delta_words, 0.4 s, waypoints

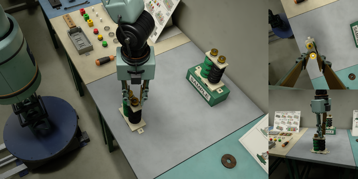R 6 787 535, 0 100 0, 100 0 3, 37. Camera 970, 0 81 59, 100 0 0

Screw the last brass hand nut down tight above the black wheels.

R right 0 ccw 39
